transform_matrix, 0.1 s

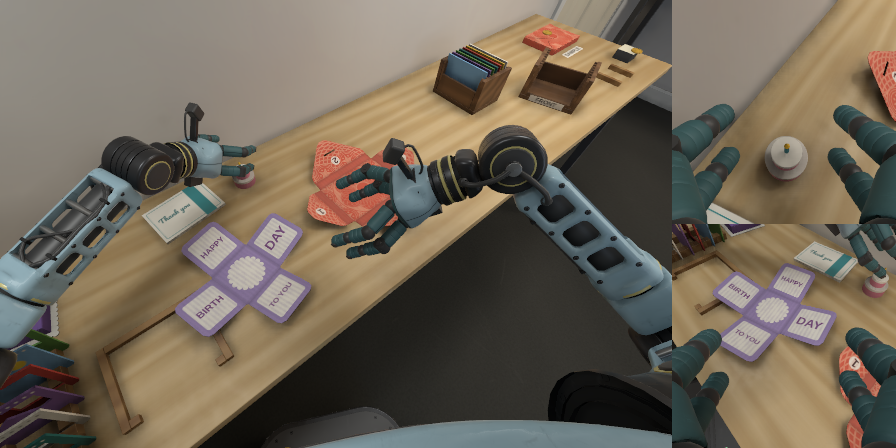R 402 -92 161, 21 79 -57, 97 -26 0, 89, tips 19 -53 131, 19 52 132, -19 52 132, -19 -53 131. L 658 97 92, 69 -44 -58, -54 -84 0, 70, tips 19 43 131, 19 -43 131, -19 -43 131, -19 43 131. Base. Head -11 54. Camera 124 -15 544, 57 -12 -81, -20 -98 0
right matrix: 0.149 0.965 0.214 0.402 0.552 -0.261 0.792 -0.092 0.821 0.000 -0.571 0.161; gripper: 0.089; thumb: 0.019 -0.053 0.131; index: 0.019 0.052 0.132; middle: -0.019 0.052 0.132; ring: -0.019 -0.053 0.131
left matrix: 0.486 -0.541 0.687 0.658 -0.312 -0.841 -0.442 0.097 0.817 0.001 -0.577 0.092; gripper: 0.070; thumb: 0.019 0.043 0.131; index: 0.019 -0.043 0.131; middle: -0.019 -0.043 0.131; ring: -0.019 0.043 0.131
base: 0.000 0.000 0.000
head: -0.201 0.950

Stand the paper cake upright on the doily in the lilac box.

right matrix: 0.149 0.965 0.214 0.402 0.551 -0.261 0.792 -0.092 0.821 0.000 -0.571 0.161; index: 0.019 0.053 0.132; middle: -0.019 0.053 0.132; ring: -0.019 -0.053 0.132
left matrix: 0.484 -0.540 0.688 0.665 -0.312 -0.841 -0.441 0.089 0.818 -0.002 -0.576 0.050; gripper: 0.071
